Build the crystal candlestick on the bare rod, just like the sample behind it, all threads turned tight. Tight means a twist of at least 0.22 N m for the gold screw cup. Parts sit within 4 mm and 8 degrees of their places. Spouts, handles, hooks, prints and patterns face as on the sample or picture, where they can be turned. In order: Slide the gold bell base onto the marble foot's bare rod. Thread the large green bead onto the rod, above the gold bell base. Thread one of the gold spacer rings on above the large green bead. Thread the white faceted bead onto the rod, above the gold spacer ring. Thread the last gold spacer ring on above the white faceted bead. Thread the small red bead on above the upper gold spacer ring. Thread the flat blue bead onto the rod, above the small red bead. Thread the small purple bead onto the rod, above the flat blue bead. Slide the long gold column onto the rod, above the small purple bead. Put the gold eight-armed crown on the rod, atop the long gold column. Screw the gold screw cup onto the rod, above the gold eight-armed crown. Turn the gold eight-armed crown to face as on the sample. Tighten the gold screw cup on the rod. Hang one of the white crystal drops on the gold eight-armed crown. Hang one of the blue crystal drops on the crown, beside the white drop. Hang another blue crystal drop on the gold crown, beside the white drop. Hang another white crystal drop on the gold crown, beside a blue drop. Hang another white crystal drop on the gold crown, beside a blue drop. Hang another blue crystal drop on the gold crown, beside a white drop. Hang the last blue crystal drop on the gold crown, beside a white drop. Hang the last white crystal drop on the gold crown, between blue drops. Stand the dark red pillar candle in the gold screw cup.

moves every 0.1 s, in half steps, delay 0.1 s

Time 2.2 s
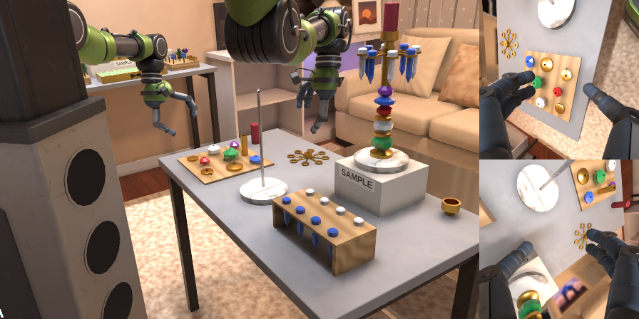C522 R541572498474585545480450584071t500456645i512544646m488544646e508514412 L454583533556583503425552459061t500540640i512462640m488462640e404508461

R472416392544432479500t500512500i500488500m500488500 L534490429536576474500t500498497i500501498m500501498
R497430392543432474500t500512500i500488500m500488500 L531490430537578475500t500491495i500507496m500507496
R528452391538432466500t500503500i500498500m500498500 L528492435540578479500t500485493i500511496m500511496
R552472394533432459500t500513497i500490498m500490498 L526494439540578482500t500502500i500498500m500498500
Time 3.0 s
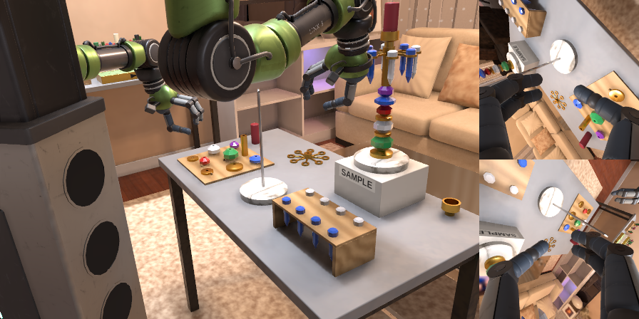C522 R544554465462576552420445523030t500477644i512524646m488524646e488518383 L464581513567571480443568546040t500528633i512471634m488471634e398516440

R582496377493452432500t500495502i500502501m500502501 L517508470551572495500
R580492377486458432500 L515510474552572498500
R571490388482466439500i500502501m500502501 L514510480556570500500
R559490405481474448500 L512512484556568502500
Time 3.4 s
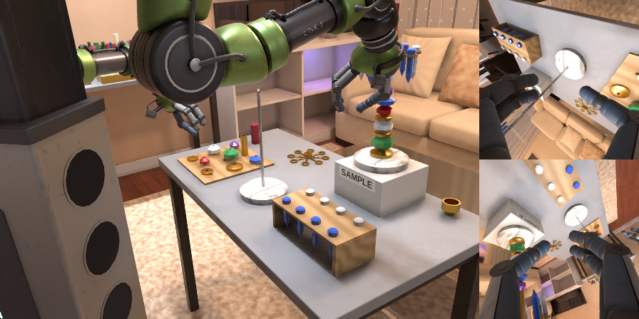C522 R557553446478588543403477498028t500478645i512523646m488523646e478516379 L467582508560575474470552580053t500535633i512466634m488466634e396517435

R539494437486484464500 L510508490560566504500
R520498465 L509506496561564507500
L507504500564560509500
L507500504564556509500
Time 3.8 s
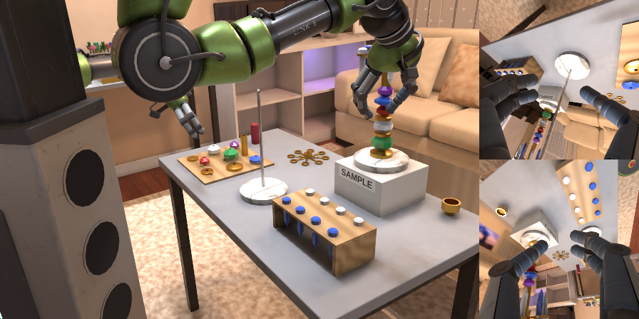C522 R565552434495594534401499487031t500476646i512524647m488524647e472515379 L469583506550584478503524597053t500536633i512465634m488465634e394517430

L502500504547540506500
L502498504528522504500
hold
L500502500
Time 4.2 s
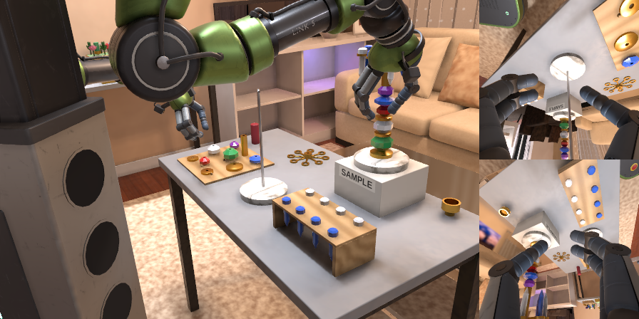C522 R566552434496594534401500487031t500476646i512524647m488524647e472515379 L470583507542590491527497596053t500536633i512465634m488465634e392518427

L498502499
hold
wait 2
R498502496 L498502496
hold
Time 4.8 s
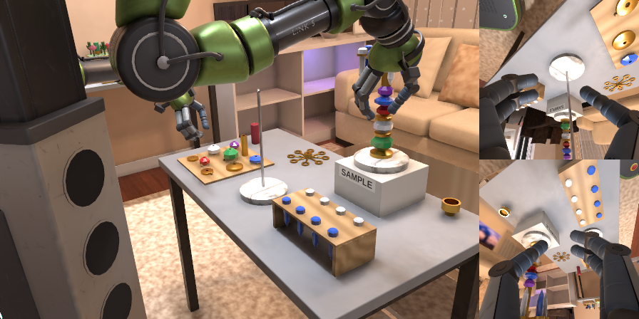C522 R565552434496594534401500487031t500476646i512524647m488524647e472515379 L470583507542591492528496596053t500536633i512465634m488465634e392518426

R498502496
hold
hold
B503502498
B510507492
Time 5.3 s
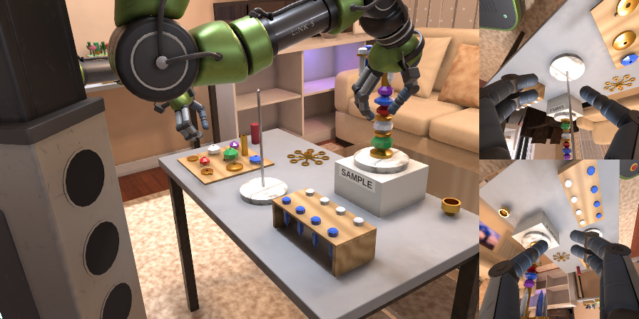C522 R565552433496594534401500487031t500476646i512524647m488524647e472515379 L470583507542591492528496596053t500536633i512465634m488465634e392518426

B522514484
B533521476
B543527470
B549531465
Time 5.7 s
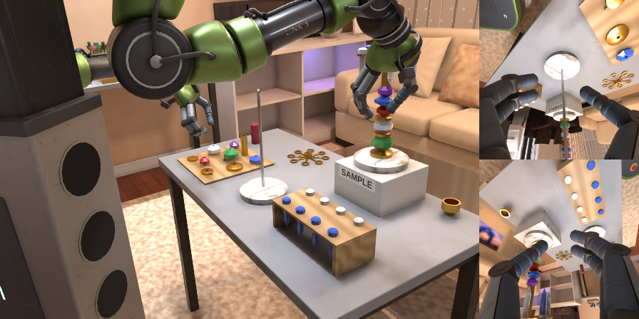C522 R565552436497594535400500493031t500476646i512524647m488524647e469515386 L474583515541591491533495594053t500536633i512465634m488465634e391518437

B553533462
B553533461
B551531463
B545527467
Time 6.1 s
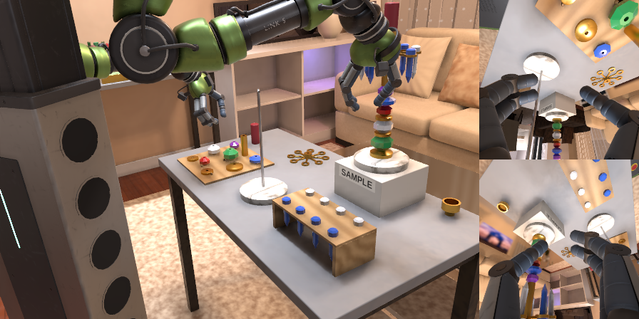C522 R563552450502594534400500504031t500476646i512524647m488524647e463515408 L481584539540590485543496590053t500536633i512465634m488465634e391518467

B538522472
B528517479
B517511487
hold
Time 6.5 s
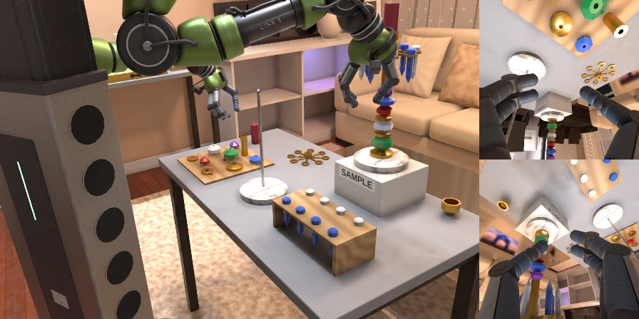C522 R565552457504594533401500511031t500476646i512524647m488524647e460515425 L490584552538591482550496586053t500536633i512465634m488465634e394518489

hold
hold
hold
hold
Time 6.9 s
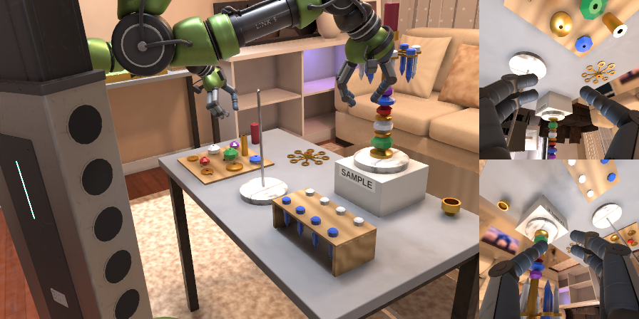C522 R564552455504594534401500512031t500476646i512524647m488524647e460515427 L489583550539591482550495586053t500536633i512465634m488465634e394518491

hold
hold
hold
hold
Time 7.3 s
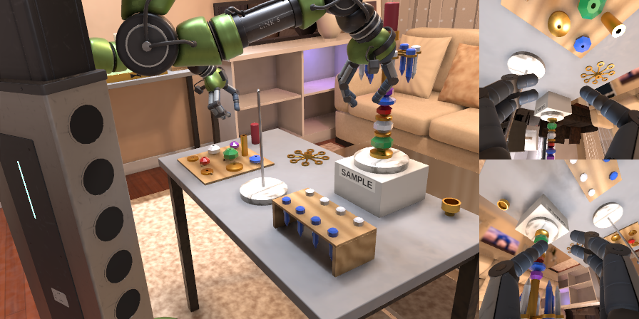C522 R564552457504594534401500512031t500476646i512524647m488524647e460515426 L490584552538591482550496586053t500536633i512465634m488465634e394518492

hold
hold
hold
hold
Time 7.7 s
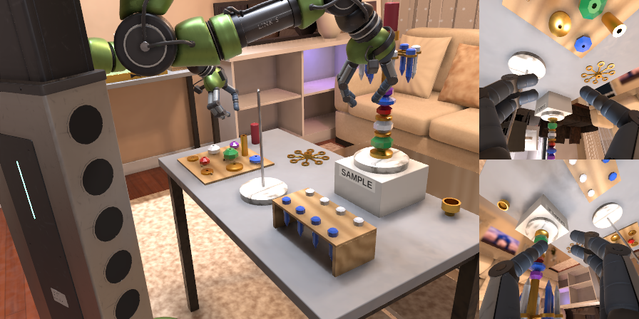C522 R564552456504594534401500512031t500476646i512524647m488524647e460515426 L490583551538591482550496586053t500536633i512465634m488465634e394518492

hold
R498502499 L498502499
R497510498e502510501 L498510499e498510499
R498524496e502524501 L499524497e498524499
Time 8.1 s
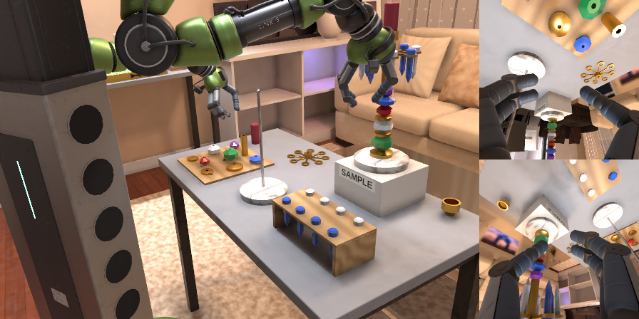C522 R564552457504594534401500512031t500476646i512524647m488524647e460515426 L490583551538591482550496586053t500536633i512465634m488465634e394518492

R498542499e502540501 L498542499e498540499
R498556499e500550500 L498556499e500550500
R500568500e500556500 L498568499e502556501
R498570499e500558500 L498570499e500558500
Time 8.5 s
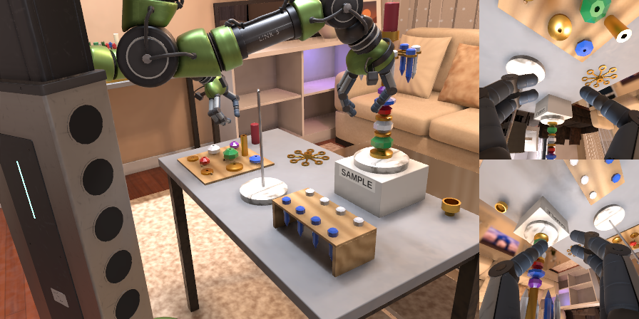C522 R564559456504594534401500512031t500476646i512524647m488524647e460520426 L490590551538591482550496586053t500536633i512465634m488465634e394523492

R498566499e500558500 L498566499e500558500
R498560499e500558500 L498560499e500558500
R498558499e502558501 L498558499e500558500
R498558499e502558501 L498558499e498558499
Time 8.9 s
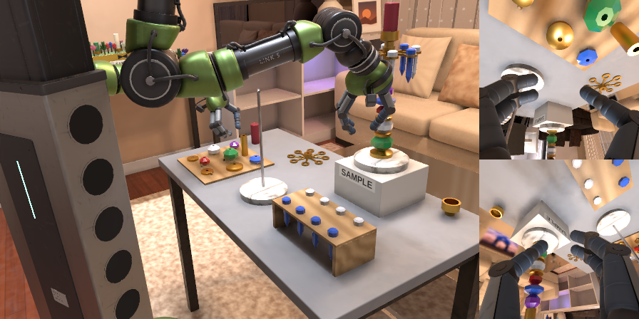C522 R564569457504594534401500512031t500476646i512524647m488524647e460529426 L490600551538591482550496586053t500536633i512465634m488465634e395532492

R498558499e502558501 L498560499e500558500
R498558499e502558501 L498560499e500558500
R498556499e502558501 L498558499e498558499
R499558497e502558501 L500556500e500558500
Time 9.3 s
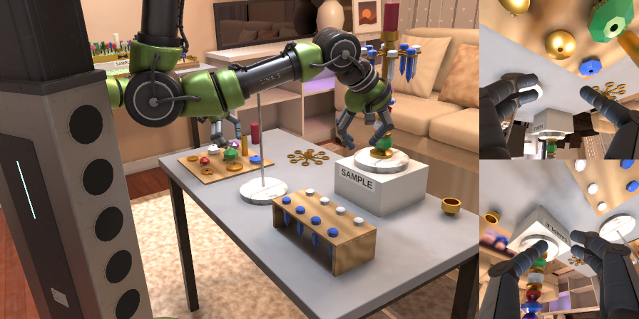C522 R564578457504594534401500512031t500476646i512524647m488524647e460538426 L490609551538591482550496586053t500536633i512465634m488465634e395541492

R499554497e502558501 L500552500e498558499
R499544497e504558500 L498544499e497556498
R498528499e504540500 L498528499e497540498
hold
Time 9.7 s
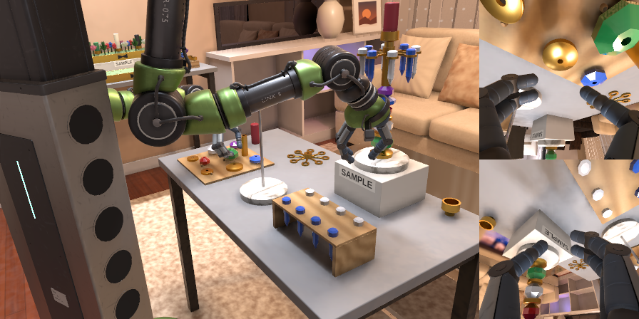C522 R564586456504594534401500512031t500476646i512524647m488524647e460547426 L490617551538591482550496586053t500536633i512465634m488465634e394550492

hold
hold
hold
L500520500
L500538500
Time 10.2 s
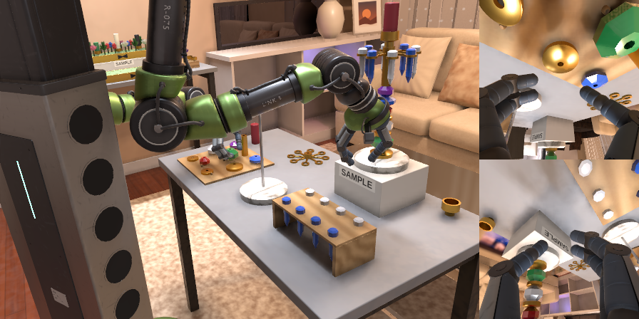C522 R564586456504594534401500512031t500476646i512524647m488524647e460549426 L489618551538591482550496586053t500536633i512465634m488465634e394552492

L498550499
L498552499
L498548499
L498540499
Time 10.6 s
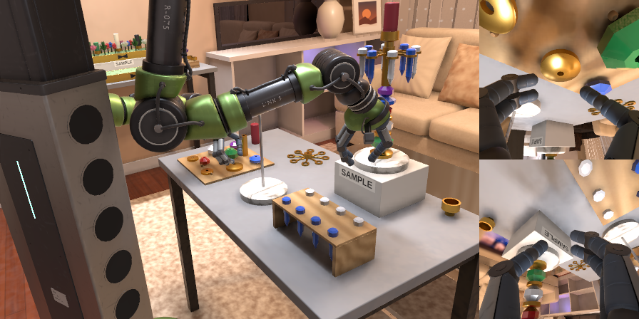C522 R564586456504594534401500512031t500476646i512524647m488524647e460549426 L490624551538591482550496586053t500536633i512465634m488465634e395552493

L498530499
L500522500
hold
L498510499
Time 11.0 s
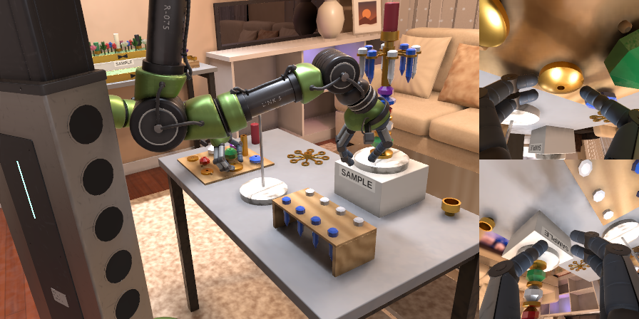C522 R564586456504594534401500512031t500476646i512524647m488524647e460549426 L490629551539591482550496586053t500536633i512465633m488465634e397552494

hold
Lt500496497i500506498m500504497
Lt500488497i500512498m500512497
Lt500497500i500503500m500502500
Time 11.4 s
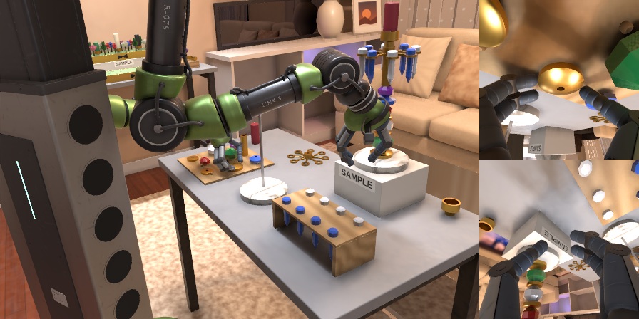C522 R564587456504594534401500512031t500476646i512524647m488524647e460549426 L490629551538591482550496586049t500534631i512467632m488467633e397552494

Lt500497500i500503500m500501501
Lt500495498i500505499m500501500
hold
Lt500492495i500508497m500505496
Lt500490495i500510497m500506496
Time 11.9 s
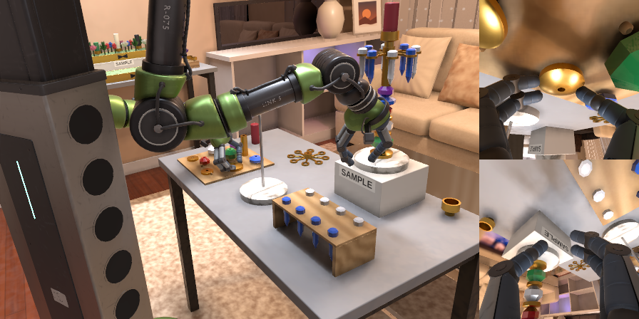C522 R564587456504594534401500512031t500476646i512524647m488524647e460549426 L490629551538591482550496586043t500530631i512469631m488472632e397552494

Li500511497
Li500511498
Lm500501500
hold
hold
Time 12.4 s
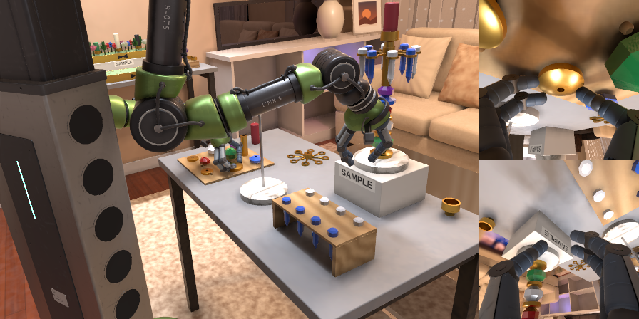C522 R564587456504594534401500512031t500476646i512524647m488524647e460549426 L490629551538591482550496586039t500530630i512468631m488478629e397552494

L497490498
L498470496
L500438496
L503410495
L506386485
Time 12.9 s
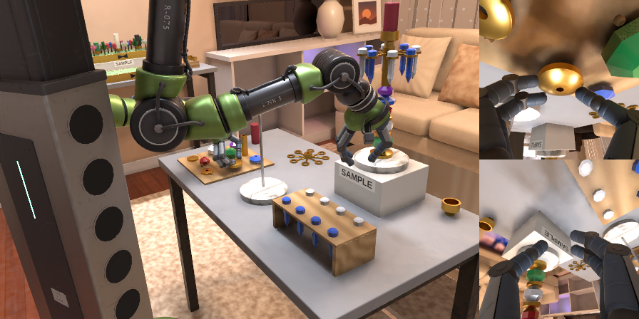C522 R564587457504594534401500512031t500476646i512524647m488524647e460549426 L490624551538591482550496586039t500529629i512468631m488478629e396552493

L510370474
L517364459
L524364447
L529370434
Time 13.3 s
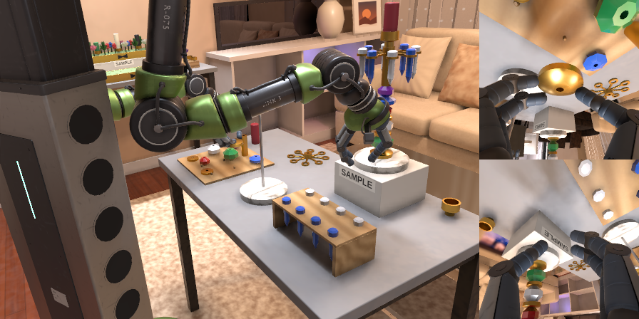C522 R564587456504594534401500512031t500476646i512524647m488524647e460549426 L492604547538591483550495586039t500529629i512468631m488478629e393552490

L533372427t500492497i500512496
L534376420
L534376420
L537378420
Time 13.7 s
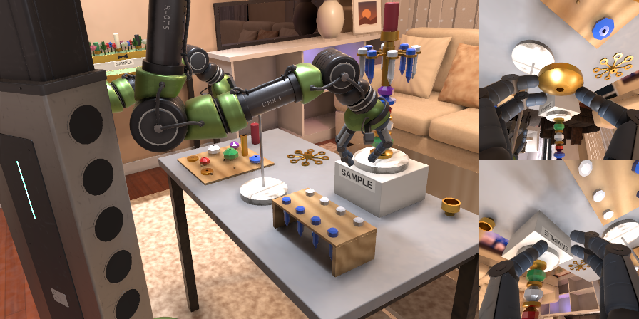C522 R564587456504594534401500512031t500476646i512524647m488524647e460549426 L497584536538591483550495586039t500529629i512468631m488478629e392552489

L537376420
L538376422
L538374425
L541372433
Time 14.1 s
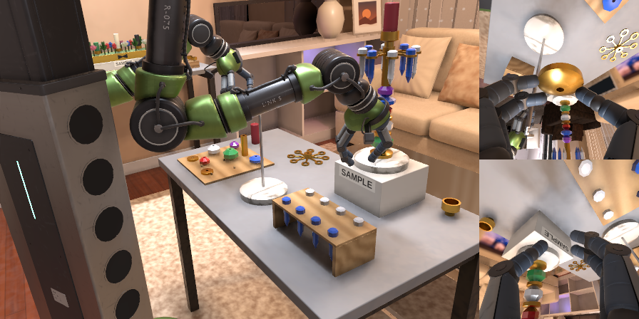C522 R564587456504594534401500512031t500476646i512524647m488524647e460549426 L503564524539591483550495586039t500529629i512468631m488478629e398552491

L542378439
L538412434
L531456426
L520500433
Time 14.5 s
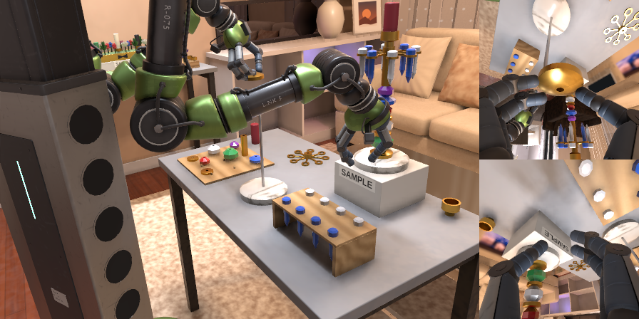C522 R564587456504594534401500512031t500476646i512524647m488524647e460549426 L510547514539591483550495586039t500529629i512468631m488478629e410550493

L508526449
L503528471
L498520487
hold
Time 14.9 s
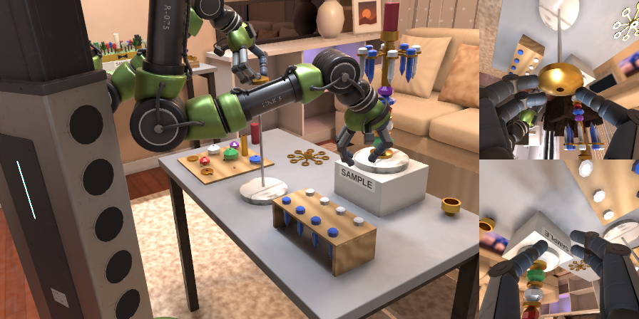C522 R564587456504594534401500512031t500476646i512524647m488524647e460549426 L512549506538591482550495586039t500529629i512468631m488478629e411550491

hold
hold
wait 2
L497504501
L496508502497500501500
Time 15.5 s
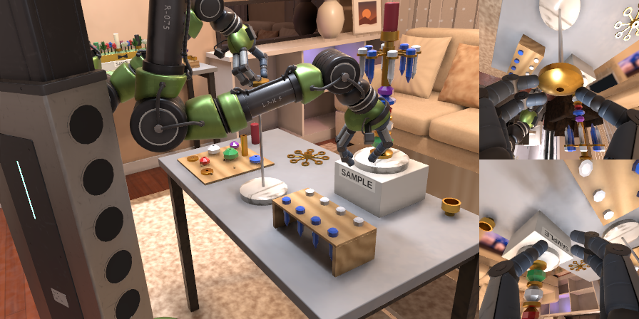C522 R564587456504594534401500512031t500476646i512524647m488524647e460549426 L512550506538591482550496586039t500529629i512468631m488478629e411550491

L498510503496500502500
L498512503
L499512502
L497514501t500493498i500513495
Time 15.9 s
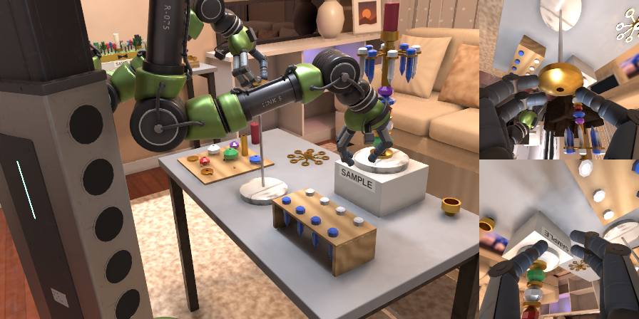C522 R564587456504594534401500512031t500476646i512524647m488524647e460549426 L512552506537591481550498586039t500529629i512468631m488478629e411550491

L497514498
L497514498
L498514499
L498514499
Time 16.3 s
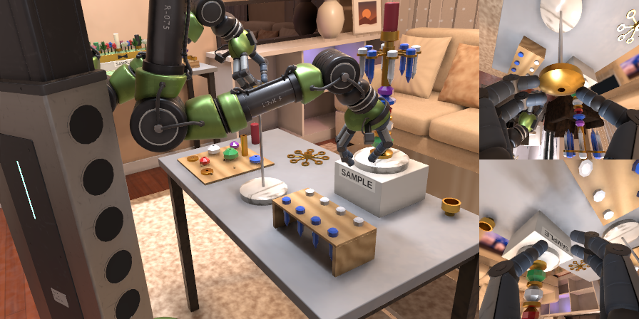C522 R564587456504594534401500512031t500476646i512524647m488524647e460549426 L512554506537591481550498586040t500530630i512469630m488478629e410550491

hold
hold
hold
L497502501
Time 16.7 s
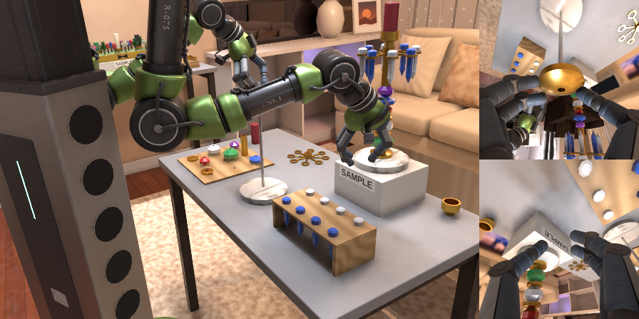C522 R564587456504594534401500512031t500476646i512524647m488524647e460549426 L512555506537591481550498586040t500530630i512469630m488478629e409551491

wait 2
L497516501
L498530499
L498546499
L500554500
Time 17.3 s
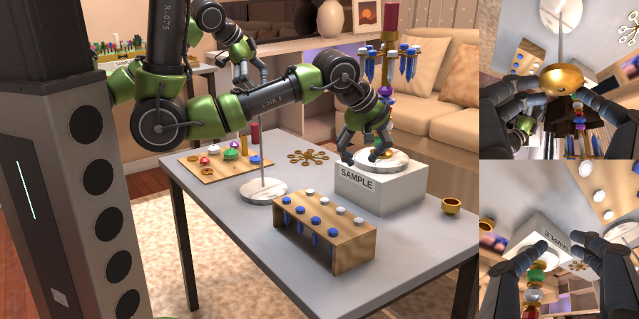C522 R564587456504594534401500512031t500476646i512524647m488524647e460549426 L511558506537591481550498586040t500530630i512469630m488478629e408551491

L499558502
L499562502
L497562501
L498562499
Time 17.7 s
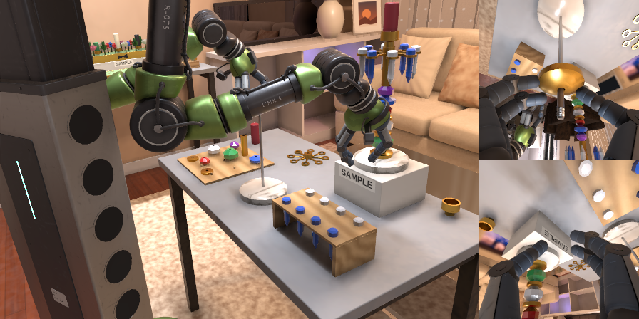C522 R564587456504594534401500512031t500476646i512524647m488524647e460549426 L512567506537591481550498586040t500530630i512469630m488478629e404551490

L498562499
L498562499
L500562500
L500562500
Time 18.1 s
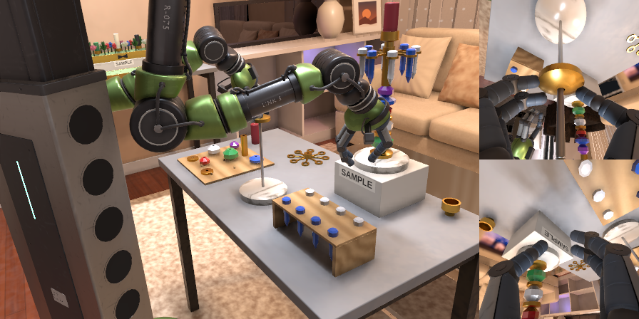C522 R564587456504594534401500512031t500476646i512524647m488524647e460549426 L511576506537591481550498586039t500530630i512469630m488478629e400552490

L500562500
L500562500
L500562500
L499562502
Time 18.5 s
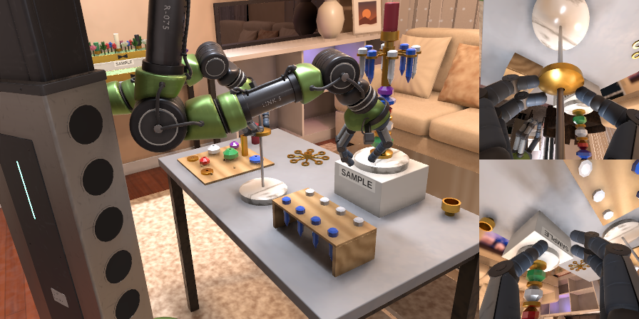C522 R564587456504594534401500512031t500476646i512524647m488524647e460549426 L511586506537591481550498586039t500529630i512468630m488478629e398552489

L499562502
L499562502
L500562500
L500562500
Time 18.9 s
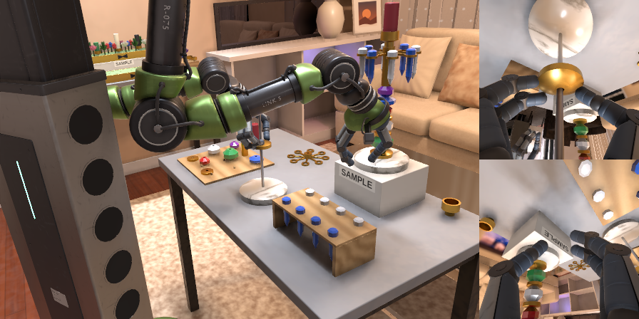C522 R564587456504594534401500512031t500476646i512524647m488524647e460549426 L511595506537591481550498586039t500529630i512468630m488478629e397552489

L500562500
L500562500
L500562500
L500562500
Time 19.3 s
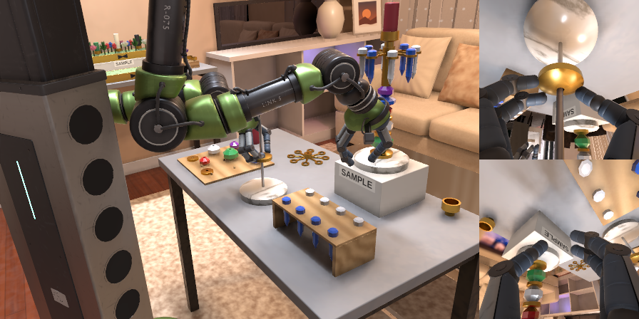C522 R564587456504594534401500512031t500476646i512524647m488524647e460549426 L511605506537591481550498586039t500529630i512468630m488478629e396552489

L500562500
L500562500
L498560499
L498560499
